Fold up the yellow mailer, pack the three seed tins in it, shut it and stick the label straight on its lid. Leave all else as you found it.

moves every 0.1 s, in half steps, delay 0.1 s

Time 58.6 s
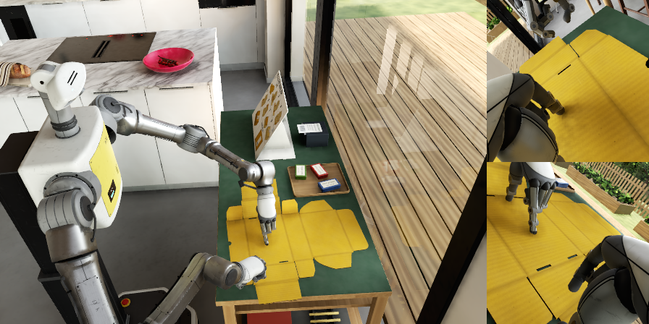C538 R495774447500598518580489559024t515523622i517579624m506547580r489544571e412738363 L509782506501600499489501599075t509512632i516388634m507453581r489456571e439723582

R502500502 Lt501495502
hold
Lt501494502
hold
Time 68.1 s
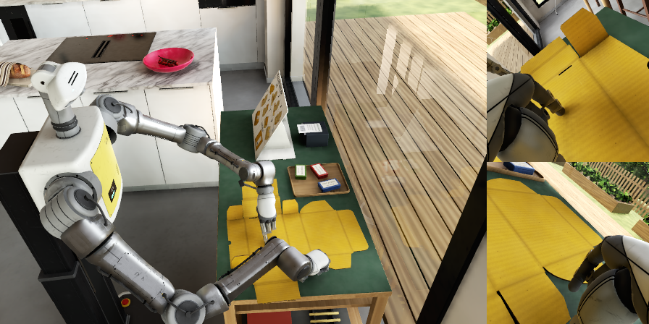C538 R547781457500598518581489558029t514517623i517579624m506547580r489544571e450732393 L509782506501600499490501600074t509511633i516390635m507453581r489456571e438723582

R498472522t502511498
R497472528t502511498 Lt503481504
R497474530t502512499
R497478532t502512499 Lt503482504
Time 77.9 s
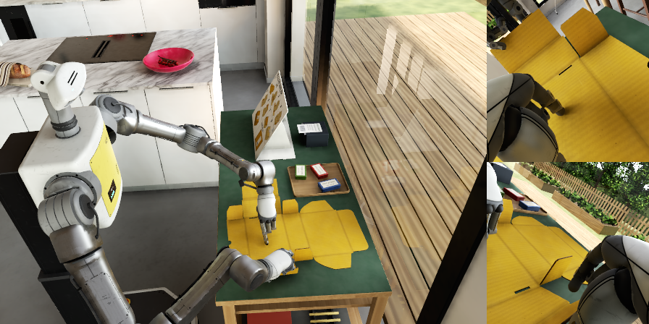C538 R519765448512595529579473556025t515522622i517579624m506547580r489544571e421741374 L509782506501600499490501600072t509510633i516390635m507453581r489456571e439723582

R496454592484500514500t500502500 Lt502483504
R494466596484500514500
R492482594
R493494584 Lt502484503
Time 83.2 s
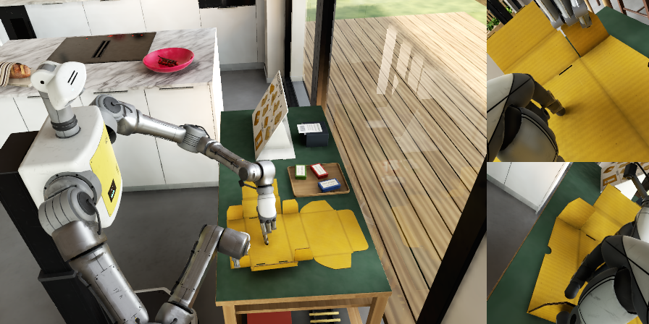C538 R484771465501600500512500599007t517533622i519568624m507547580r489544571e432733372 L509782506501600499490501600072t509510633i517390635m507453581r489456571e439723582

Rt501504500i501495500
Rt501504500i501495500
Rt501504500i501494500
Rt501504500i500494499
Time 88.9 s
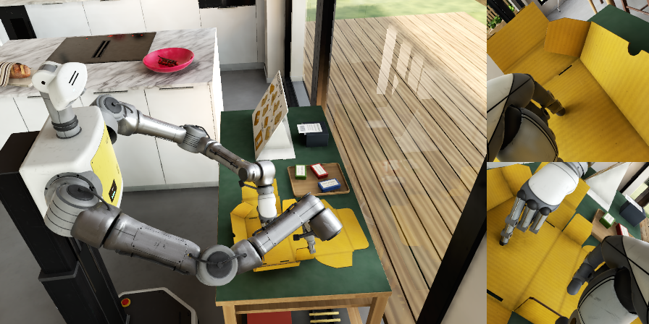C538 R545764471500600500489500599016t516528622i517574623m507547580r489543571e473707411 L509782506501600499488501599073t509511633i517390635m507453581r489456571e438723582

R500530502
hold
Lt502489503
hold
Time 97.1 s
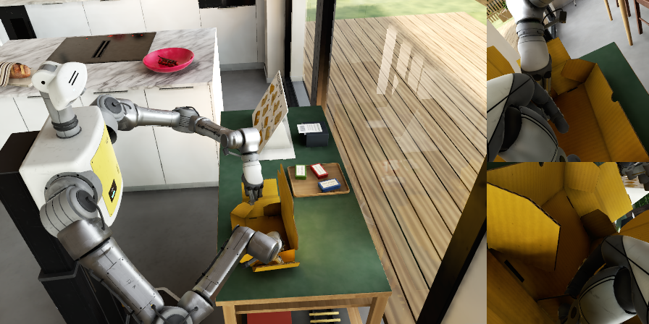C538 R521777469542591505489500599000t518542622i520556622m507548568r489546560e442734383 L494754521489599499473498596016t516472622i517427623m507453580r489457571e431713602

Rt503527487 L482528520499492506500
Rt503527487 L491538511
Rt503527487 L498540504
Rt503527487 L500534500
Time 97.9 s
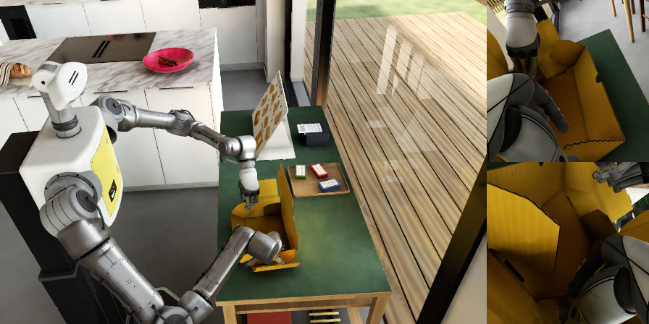C538 R521777469542591505489500599000t518542622i520556622m507548568r489546560e442734383 L491766525486599498468497595016t516472622i517427623m507453580r489457571e424717604

Rt503527487
Rt503527487
Rt503527487
Rt503527487 Lt501496500i501504500
Rt503527487 Lt501495500
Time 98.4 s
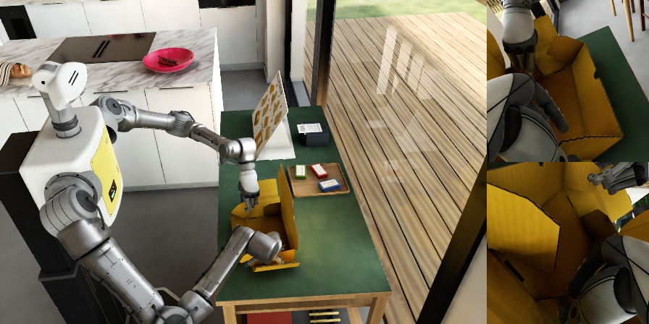C538 R521777469542591505489500599000t518542622i520556622m507548568r489546560e442734383 L491768525486599498468497595016t516472622i518427623m507453580r489457571e423718603

Rt503527487 Li501505500
Rt503527487 Lt501496500i500505500
Rt503527487 Lt501496500i500505500
Rt503527487 Lt501496500i500505500
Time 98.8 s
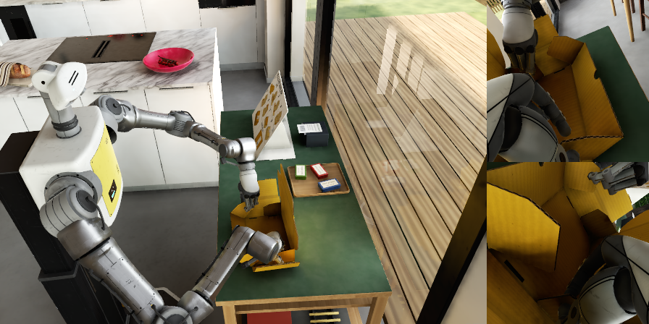C538 R521777469542591505489500599000t518542622i520556622m507548568r489546560e442734383 L491768525486599498468497595007t517466622i518433624m507453580r489457571e423718603

Rt503527487 Lt501496500i501505500
Rt503527487 Lt501496500i501505500
Rt503527487 Lt501496500i501505500
Rt503527487 Lt501496500i500505500
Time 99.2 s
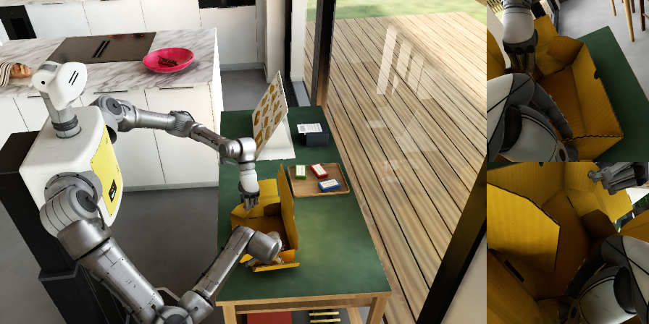C538 R521777469542591505489500599000t518542622i520556622m507548568r489546560e442734383 L491768525486599498468497595000t518461622i519439624m507453580r489457571e423718603

Rt503527487 Lt501496501i500505500
Rt503527487 Lt501496501
Rt503527487 Lt500494497i501507496m500500499r500500499
Rt503527487 Lt502484492i504516489m500500497r500500497
Rt503527487 L512504501500500504500t503475486i506524482m500500496r500500497
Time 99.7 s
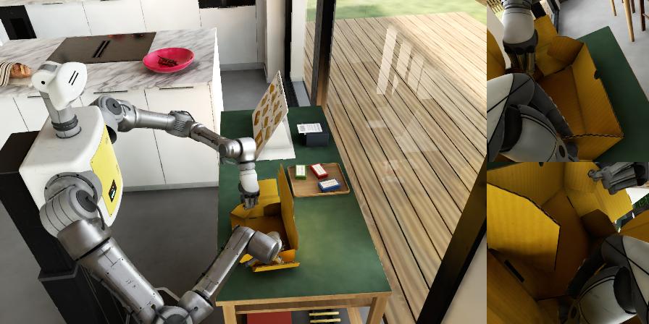C538 R521777469542591505489500599000t518542622i520556622m507548568r489546560e442734383 L491768525486599498468497595000t518458622i519443624m507453579r489457571e423718603

Rt503527487 L528508503499500508500t503475486i506524482r500500497
Rt503527487 L540514504499500512500t503474487m500500497r500500497
Rt503527487 L544522505501500514500t503474487m500500497r500500497
Rt503527487 L542526504501498514500t503475488m500500497r500499497
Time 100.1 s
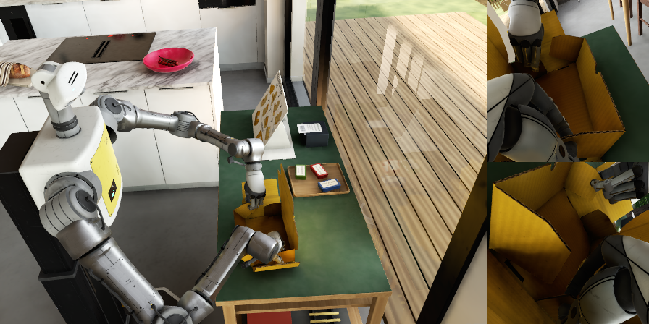C538 R521776469542591505489500599000t518542622i520556622m507548568r489546560e442734383 L495769525481598497469497595000t518457621i520444623m507453576r489456567e428718600

Rt503527487 L534526504501498512500t503475488m500500497r500499497
Rt503527487 L524524503501500508500t503475488m500500497r500499497
Rt503527487 L516520502502500504500t503474488m500500497r500499497
Rt503527487 L510516501t503474488m500500497
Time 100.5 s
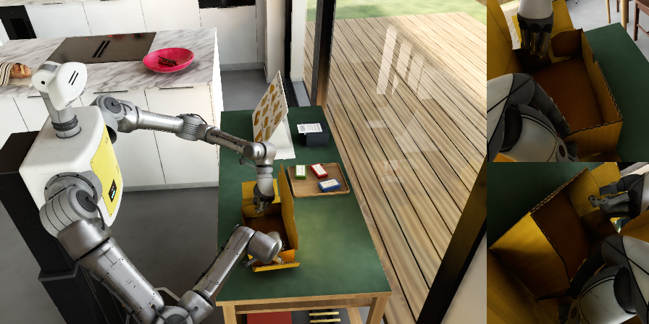C538 R521777469542591505489500599000t518542622i520556622m507548568r489546560e442734383 L502774526471596496469494595000t518457621i520444623m507453571r489455563e435717594

Rt503527487 L504512500t503474488m500499498r500499498
Rt503527487 L498510500t503474487m500499498r500499499
Rt503527487 L496512500500498500500t503474487m500499499
Rt503527487 L496514500t503474488
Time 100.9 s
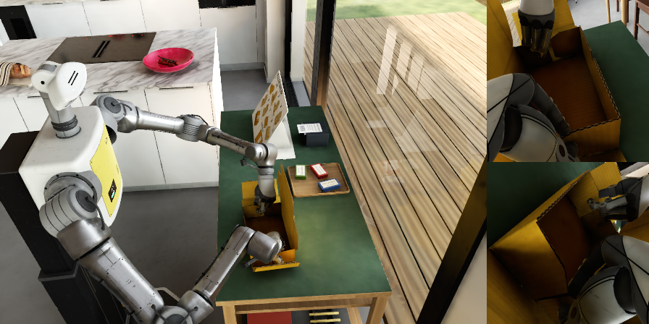C538 R521776469542591505489500599000t518542622i520556622m507548568r489546560e442734383 L503775526471596496469494595000t518457621i520444623m507452568r489454560e436717592

Rt503527487 Lt502474488
Rt503527487 Lt502474488
Rt503527487 Lt502474488
Rt503524488i504479486 L494512501t502474488
R500516496t501511496i502490495 Lt502474487
R500508496t500499500i500499500 Lt502474487
R500500498i500501500 Lt502474487
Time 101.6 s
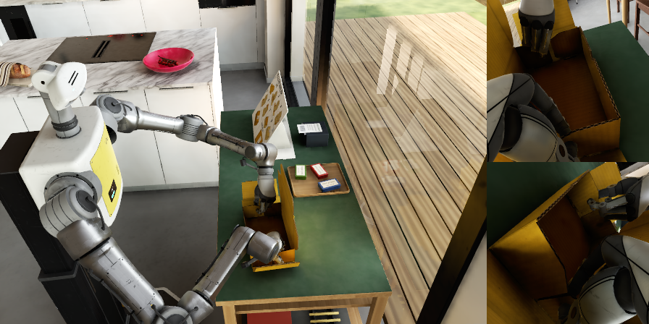C538 R521777469542591505489500599000t518542621i520556622m507548568r489546560e442734383 L503775526472596496469495595000t518458621i520444623m507452568r489454560e436717592

R500492498t500499500i499501500 Lt502474488
R500490498t500499500 Lt502474488
R500492500t500498500i500501500 L494512501t502474487
R500468500t499495500i499506499m500500502r500499502 Lt502474487
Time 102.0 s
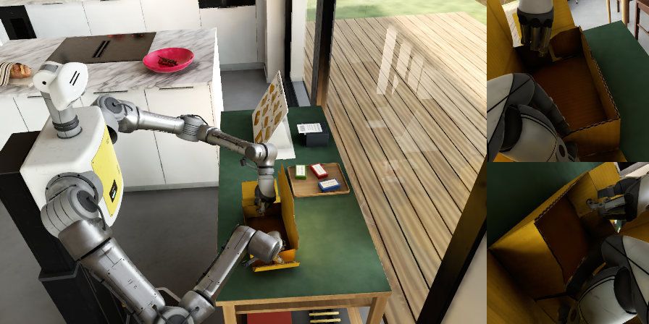C538 R521776469541591504489500599000t518540621i521558623m507548568r489546560e442733383 L503775526472596496469495595000t518458621i520444623m507452568r489454560e435717593

R498430500t499491500i498512500m500499506r500499505 Lt502474487
R498406500t498489501i497514501m500500506r500499506 Lt502474487
R498404500i498509501m499500507r500499506 Lt502474487
R500404502m499500506r500499505 Lt502474487
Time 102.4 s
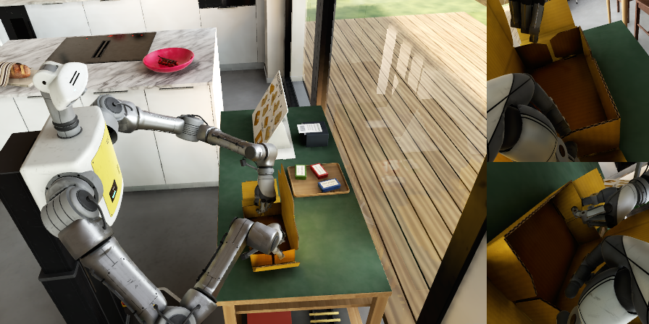C538 R521763468542591504489500599011t517532622i519570623m507547573r489545565e445729380 L503775526472596496469495595000t518458621i520444623m507452568r489454560e435717593

R500404500t500499500m500499505r500499504 Lt502474487
R500432500r500499503 Lt502474487
R500470500 Lt502474487
Lt502474487
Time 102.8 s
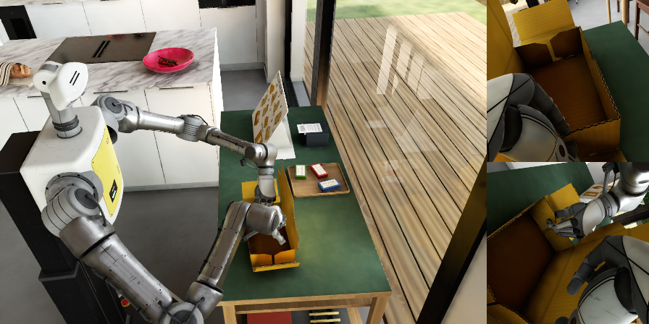C538 R521745469542591504489500599016t516528622i518574623m507547579r489544570e451721378 L503775526472596496469495595000t518458621i520444623m507452568r489454560e435717593

Lt502474487
Lt502474487
Lt502474487
Lt502474487
R496498502 Lt502474487
Lt502474487
Lt502474487
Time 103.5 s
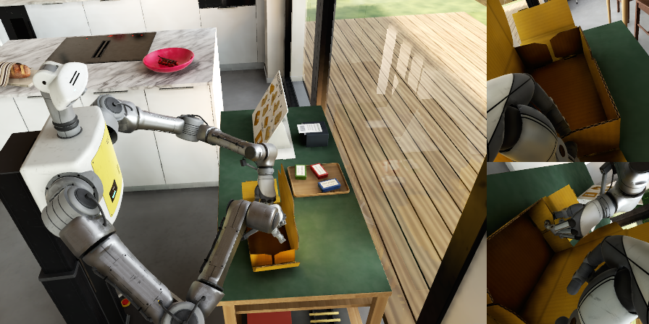C538 R521744469541591504489500599016t516528622i518574623m507547580r489543571e452721378 L503775526472596496469495595000t518458621i520444623m507452568r489454560e435717593

Lt502474487
Lt502474487
Ri500500501 Lt502474487
Rt499496504i500507506m499500507 Lt502474487
Rt496485511i502520512m498508528 Lt502474487
Rt494471511i504529510m499535548 Lt502474487
Rt494469505i505528503m499558543 Lt502474487
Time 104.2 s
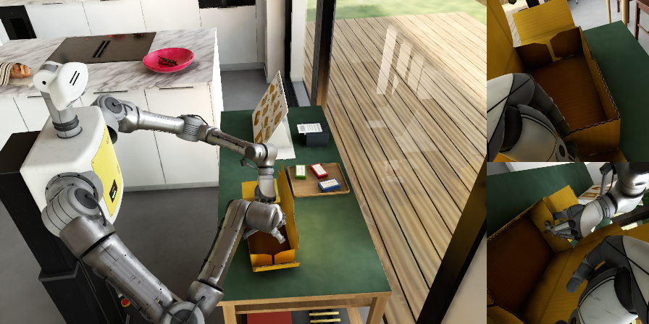C538 R520744469541591504489500599027t514522628i518584631m507547592r489543571e452721378 L503775526472596496469495595000t518458621i520444623m507452568r489454560e435717593

Ri506516500m499554523 Lt502474487
Ri504507499m502528504 Lt502474487
Rt500497499m502512500 Lt502474487
Lt502474487
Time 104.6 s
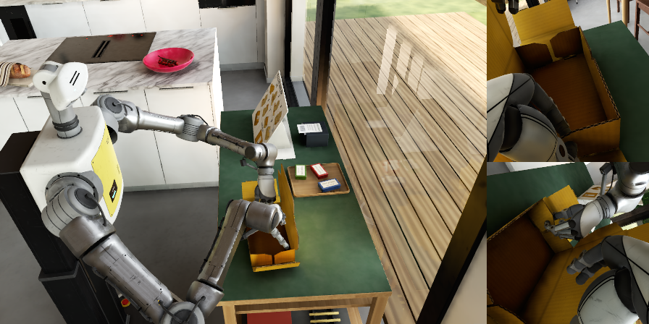C538 R520744469541591504489500599102t509492633i525612635m505608636r489543571e452721378 L503775526472596496469495595000t518458621i520444623m507452568r489454560e435717593

R499500494502502500500t501503501i500495501m501496500 Lt502474487
R496504477506506501500t501507501i500492501m500490500 Lt502474487
R496506463510510499500t502510501i500490501m500489500 Lt502474487
R494506457512510499500t502510500i501490500m500490500 Lt502474487
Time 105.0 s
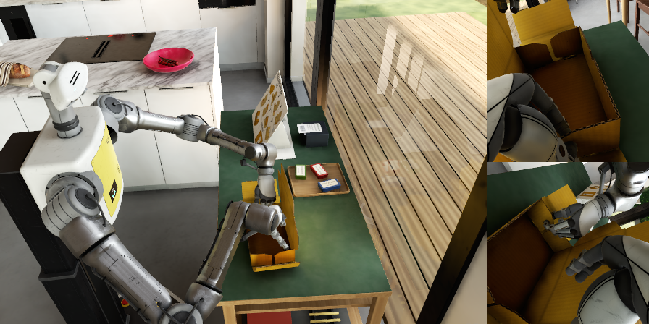C538 R520744467541591505491498600096t509494634i525607636m507606635r489543571e450722376 L503775526472596496469495595000t518458621i520444623m507452568r489454560e435717593

R494506457512512499500t501509500i501490500m500490500 Lt502474487
R496506457514512499500t501509500i500491500m500490500 Lt502474487
R496506457512512499500t502509500i500491500m500489500 Lt502474487
R494506459512512499500t502509500i500490500m500489500 Lt502474487
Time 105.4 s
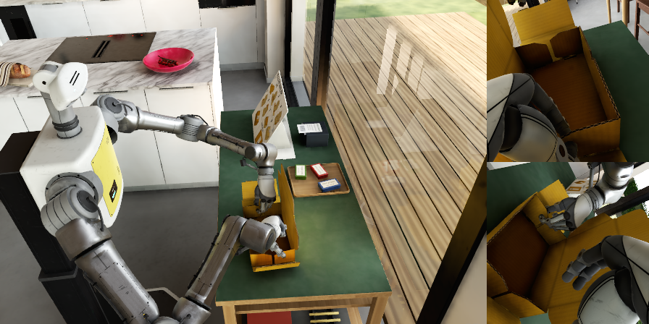C538 R519746458542590511499489599070t511507634i526594636m507593636r489543571e441725369 L503775526472596496469495595000t518458621i520444623m507452568r489454560e435717593

R494506459512512499500t501509500i500490500m500489500 Lt502474487
R494508457512512499500t502509500i500490500m500495500 Lt502474487
R494508457512512499500t502509500i500494500m500495500 Lt502474487i505524483
R494506459512512499500t501503500i500495500m500496500 Lt502474487
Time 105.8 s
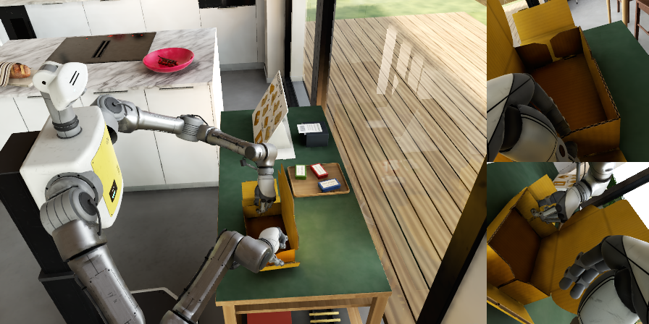C538 R519747449544589515508480598046t513519634i526581636m507580636r489543571e431727363 L503775526472596496469495595000t518458621i520444623m507452568r489454560e435717593

R496506459512512499500t501503500e459512486 Lt502474487
R496508459512512499500t500504499i500496499m500498499e459512488 Lt502474487
R494508459512512499500t500500499i500499500m500499500e459510488 Lt502474487
R494508457512512497500t500501500 Lt502474487
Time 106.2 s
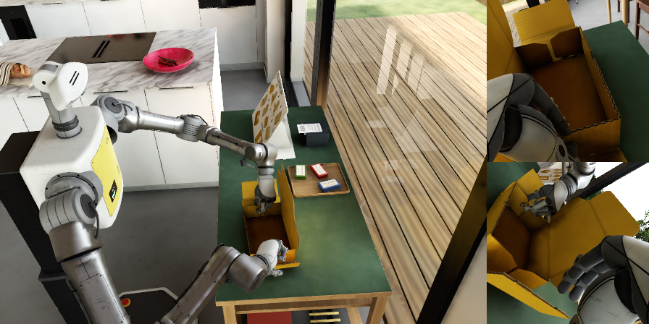C538 R518749440545587520516470594035t514524634i526575636m507576635r489543571e422729359 L503775526472596496469495595000t518458621i520444623m507452568r489454560e435717593

R494512459512510497500t500506499i499497499m500497499r500500499 Lt502474487
R496524465512508497500t500501501i500501500m500501500 Lt502474487
R497534476512506497500i500501500m500501500r500500501 Lt502474487
R497542488510502497500r500500501 Lt502474487
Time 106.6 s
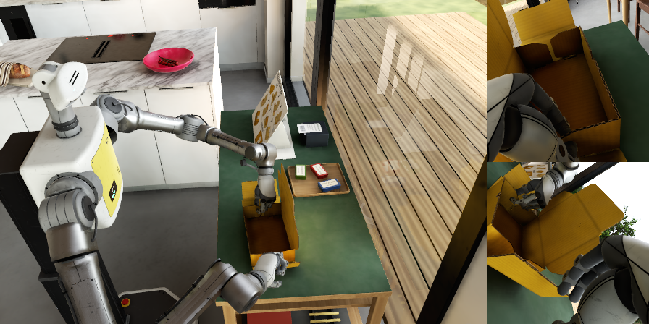C538 R517752431548584524523461589030t515528634i525574635m507574635r489543570e413730356 L503775526472596496469495595000t518458621i520444623m507452568r489454560e435717593

R498544496508500497500 Lt503474487
R500544502506498497500 Lt503474487
R500542504504498498500 Lt503474487
R500536502504498498500 Lt503474487
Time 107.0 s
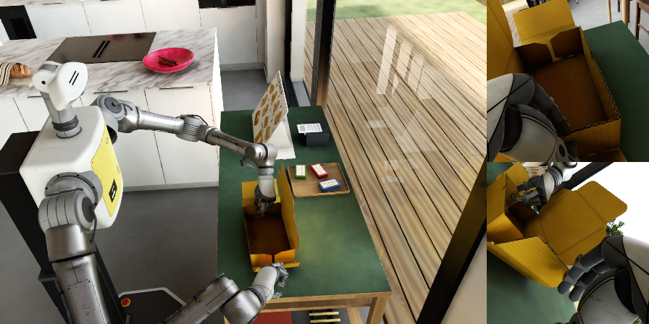C538 R517761429550581530522454586034t514525635i525575636m507576635r489543571e409733357 L503775526472596496469495595000t518458621i520444623m507452568r489454560e435717593

R497528508504494496500 Lt503474487
R499508526505484494500 Lt503474487
R501484544505474492500 Lt503474487
R503466553505468494500 Lt503474487
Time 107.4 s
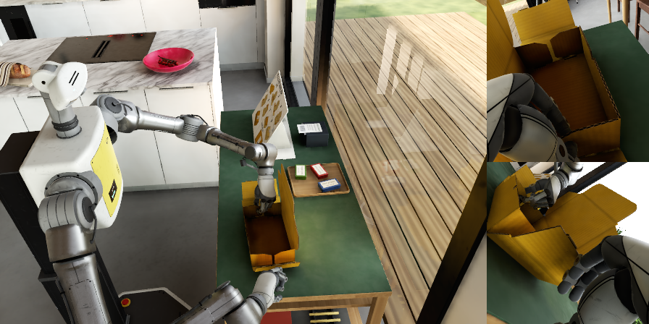C538 R517767432551578536516451586034t514525635i525575636m507576635r489543571e410734358 L503775526472596496469495595000t518458621i520444623m507452568r489454560e435717593

R500458558505466494500 Lt503474487
R499466564505466494500 Lt503474487
R501482566504466496500 Lt503474487
R503502567504466498500 Lt503474487
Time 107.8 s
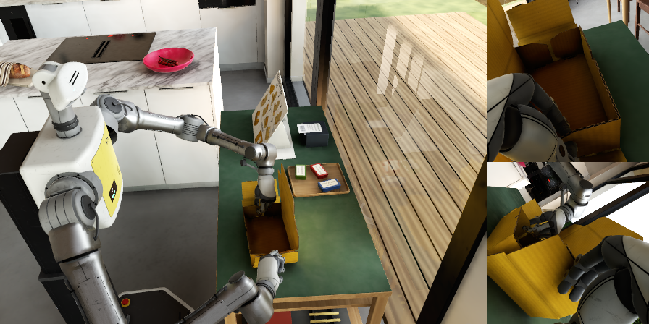C538 R517760443546575548495448585034t514525635i525575636m507575635r489543571e420733362 L503775526472596496469495595000t518458621i520444623m507452568r489454559e435717593

R501514564504468498500 Lt503474487
R500518560504470498500 Lt503474487
R500514554504474500500 Lt503474487
R499510548502482500500 L494512501t503474487
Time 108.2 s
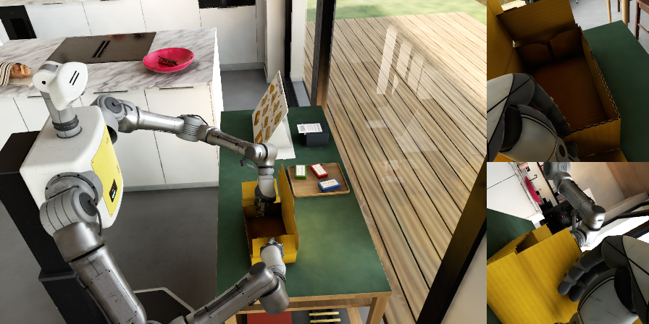C538 R517762459533572562472445579033t514525635i525574635m507575635r489543571e432734373 L503775526472596496469495595000t518458621i520444623m507452568r489454559e435717593

R498508542498490500500i501502500 Lt503474487
R494510542494498501500i501506501 Lt503474487
R494514540490504501500t500499499i501511502m500502500 Lt503474487
R493520527478510498500t500499500i501510502 Lt503474487
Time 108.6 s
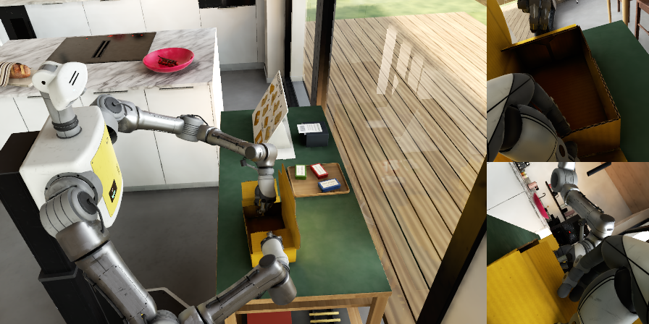C538 R517763467526572564465445576032t514525635i525572634m507575635r489543571e437735379 L503775526472596496469495595000t518458621i520444623m507452568r489454560e436717593

R495522514468516495500t500501500i501504501m500499500 Lt503474487
R493520509464518494500t500505500i500499500 Lt503474487
R491520507466518494500t501509498i500494499m500497499r500500498 Lt503474487
R491518507466516494500t501508498i499493499m500497499 Lt503474487
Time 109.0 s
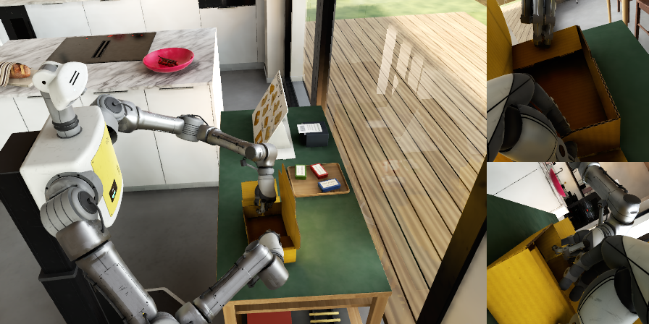C538 R516768471533582546472462588037t514525634i526581636m507576635r489543571e438733377 L503775526472596496469495595000t518458621i520444623m507452568r489454560e436717593

R493518505466516496500t500507498r500501498 Lt503474487
R493518505466516496500t500506499r500501498 Lt503474487
R494518503468516495500t500506499i500498500 Lt503474487
R494514501472514495500t499506499i500498500m500499500 Lt503474487
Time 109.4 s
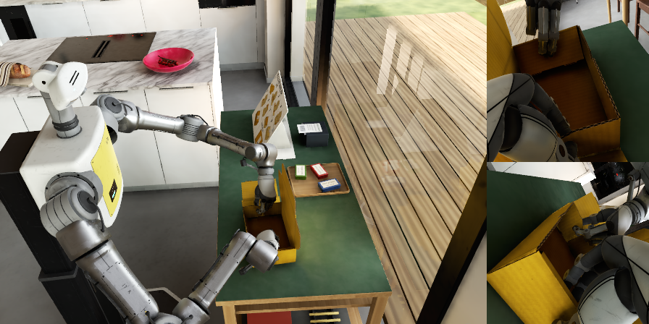C538 R515772471539590521481486597028t515529633i525575635m507573634r489544569e439733378 L503775526472596496469495595000t518458621i520444623m507452568r489454560e436717593

R496510502478512496500t499507499i500496500m500498500r500500499 Lt503474487
R496510502480510496500t499508498i500495499m500497499 Lt503474487
R496510502482510498500t499509498i500495499m500496499r500500499 Lt503474487
R498506500490506499500t499510498i500495499m500496499r500500498 Lt503474487
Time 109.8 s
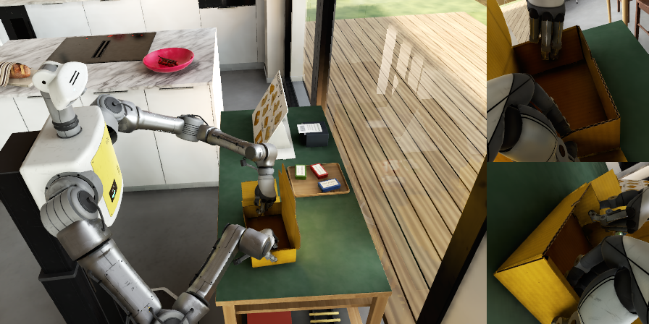C538 R515774470543590502490503599023t516532633i525573635m507571634r489544567e439735382 L503775526472596496469495595000t518458621i520444623m507452568r489454560e436717593

Rt499511498 Lt503474487
Rt498512497i500496499m500497499r500501498 Lt503474487
Rt498513496i500495499m500495499r500501498 Lt503474487
Rt498514496i500494499m500494499 Lt503474487
R498504500t498515495i500493499m500493498 Lt503474487
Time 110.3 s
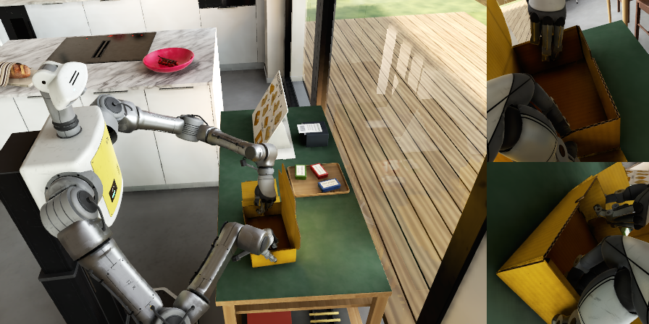C538 R515775470543590497492507599019t516534633i525571634m507569633r489545565e440735383 L503775526472596496469495595000t518458621i520444623m507452568r489454560e436717593

R498504498t498517495 Lt503474487
Rt499519494i499492498m499492497 Lt503474487
Rt499520494m499491497 Lt503474487i505523483
R498504498500500500500t498521493i499491498 Lt503474487
R499504494508496501500t498522492m500490496 Lt503474487
R501502492518492502500t498523492i499490498m500489496 Lt503474487
R501502490522490504500t498524491i499489497m500488495 Lt503474487
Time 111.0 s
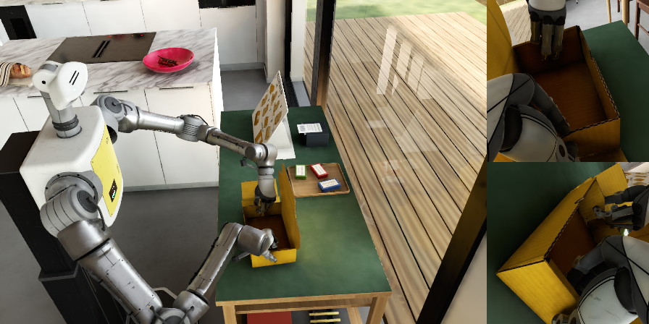C538 R515775470543590500490505599018t516535633i525570635m506568634r489545564e439735382 L503775526472596496469495595000t518458621i520444623m507452568r489454560e436717593

R501502490522490504500t498524491i499488496m499488495r500500499 Lt503474487
R501502490522490502500t498524491i498487496m499487494 Lt503474487
R501500490520490502500t498524490i498486495m499486493 Lt503474487
R501500490520492502500t498524490i498485495m500485493 Lt503474487
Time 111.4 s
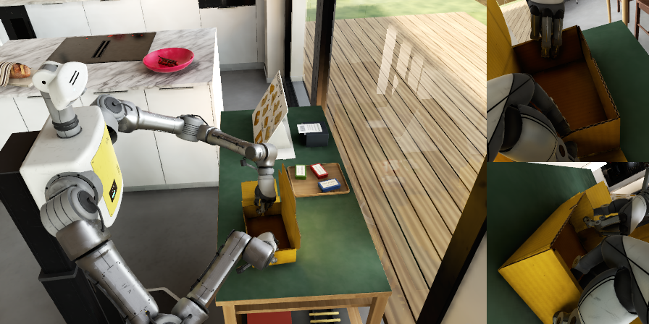C538 R515775469541590515484491598015t517538633i526570635m506568634r489545563e438733377 L503775526472596496469495595000t518458621i520444623m507452568r489454560e436717593

R501500492516494502500t497524491i498484495m499484493r500501499 Lt503474487
R498498496510496501500t497523491m499484492 Lt503474487
Rt497523490i498486495m499483491 Lt503474487
Rt496523490m499484492r500500499 Lt503474487
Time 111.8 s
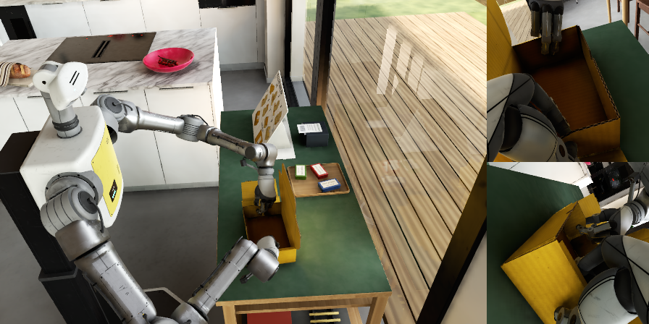C538 R515775468538588528478479595004t518543631i525564634m506564633r489546562e437732374 L503775526471596496469495595000t518458621i520444623m507452568r489454560e435717593

Rt496524489i498489496 Lt503474487
R498498502500502500500t496522491i498490497m499486493 L494506499502500500500t503474487
R498504502496502500500t494515494i499494498m500489494r500501499 Lt503474487
R498508502494504499500t492510496i499497499m500491495 Lt503474487
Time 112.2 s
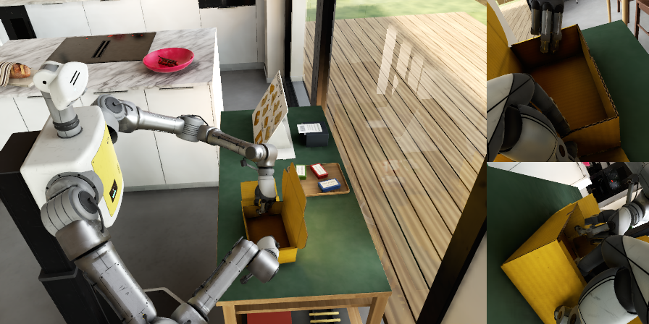C538 R515775468538588528479479595004t518543632i525563634m506563634r489546561e437732374 L503776526471596496469494595000t518458621i520444623m507452568r489454560e436717593

R498514502t493507497i500498499m500493496 Lt503474487
R498518502t494504499i500499500m500494497 Lt503474487
R498520500t494503499i500501500m500495498 Lt503474487
R498520500t495504499 Lt503474487
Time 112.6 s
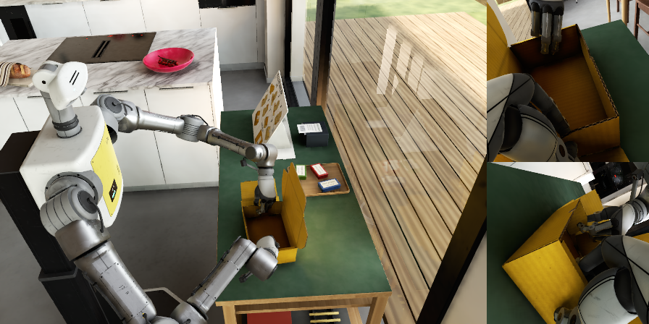C538 R515776468539588526480481596006t517542632i526564634m506563633r489547560e437732375 L503776526471596496469494595000t518458621i520444623m507452568r489454560e436717592

R498518498t495504499i499499500m500496499 Lt503474487
R498520498t496503499m500497499 Lt503474487
R498524498t500505499i500499500m500499501 Lt503474487
R498526498t500505499 Lt503474487
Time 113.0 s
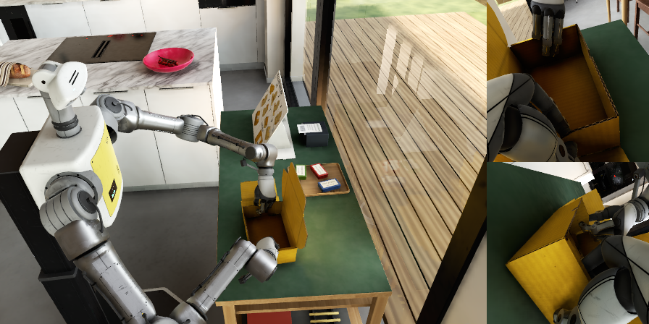C538 R515777468540588526480481596007t517541633i525564634m506563633r489547560e437733375 L503776526471596496469494595000t518457621i520444623m507452568r489454560e436717592

R498526498t500504499 Lt503474487
R498526498t500504499 Lt503474487
Rt500504499 Lt503474487
R498526498t500504499 Lt503474487
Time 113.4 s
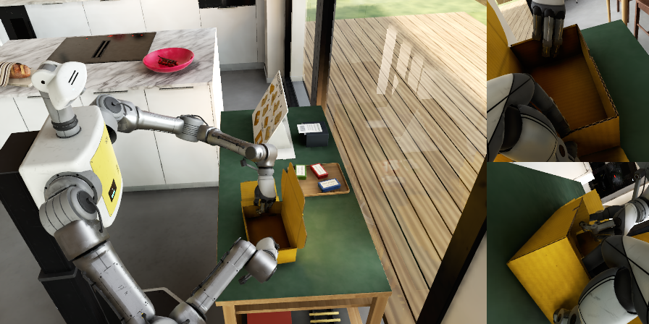C538 R515777468541588526480481596007t517541633i525564634m506563634r489548560e436733375 L503776526471596496469494595000t518457621i520444623m507452568r489454560e436717592

Rt500504499 Lt503474487
Rt500504499 Lt503474487
Rt500504499 Lt503474487
Rt500504499 Lt503474487
Rt500509497i500498499m500496498r499498501 Lt501483493i503516490
R498522498t502522491i499491496m500491495r500498502 L496502500t500496499i500504498
R498518498t504533483i498485494m499485492 L496500500t500501500i500499500
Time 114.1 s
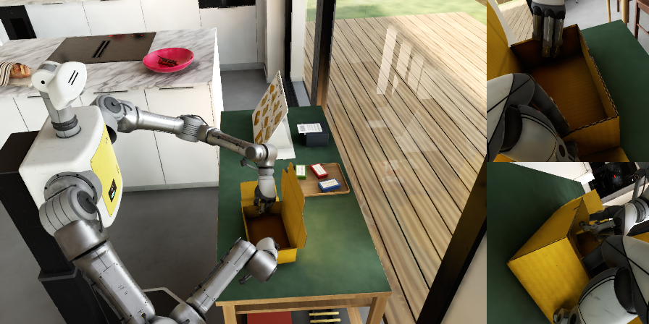C538 R515777468541587526480481596007t517541633i525563634m506563634r489548560e436733375 L503776526471596496469494595000t518458621i520444623m507452568r489454560e436717592

R498514500t504533483r500499500 L496498500
R498510500t504533483m499484492 L496496500t500501500i500499500
R498508500t504533483i497486494r500500499 Li500499500
Rt504533483 L498486500t500503500i500497500
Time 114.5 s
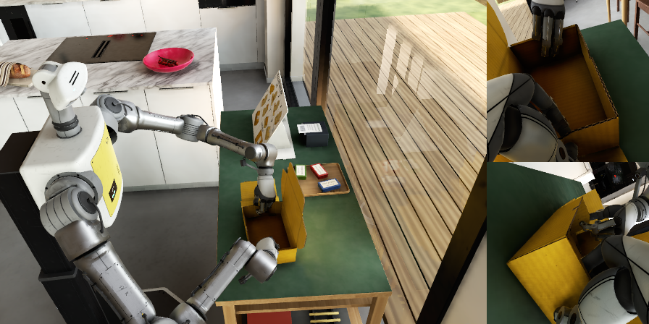C538 R515777468540588526480481596003t517542632i526562634m506562634r489546561e436733375 L503775526471596497469494595000t518460621i520442623m507452568r489454560e436717593

Rt504533482 L498450500t499509500i499489500m500501505r500502504
R498508500t504533482 L500416500t498512500i498488500m500501506r500501506
Rt504533482 L500402500t498511501i498489500m500500506r500501506
Rt504533483 L498404498t499505501m500500506r500501506
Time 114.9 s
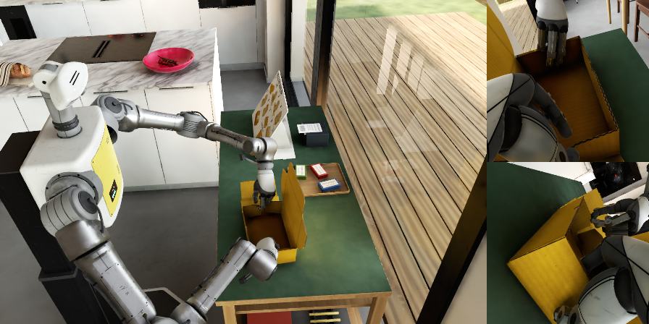C538 R515777468540588526480481596003t517542632i526562634m506562634r489547560e437733375 L503766526471596497469494595009t517468621i519432623m507453572r489455564e436713595

Rt504533483 L498402500m500500506r500501505
Rt504533483 L498416500t500499500
Rt504533483 L500452500
Rt504533483 L498486500
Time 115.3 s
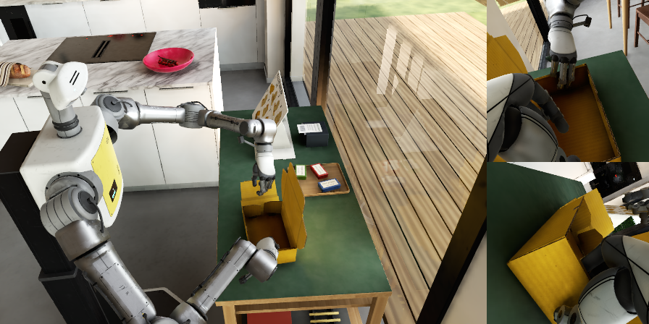C538 R515777468540588525480481596003t517542632i526562634m506562634r489547560e437733375 L503746526472596497469494595017t516473622i517427623m507453579r489456570e439705599

Rt504533483
Rt504533483
Rt504533483 Li500499501r500500501
Rt504533483 L500498500t499504504i500493506m499500507
Rt504533483 Lt496515511i502480512m498495527
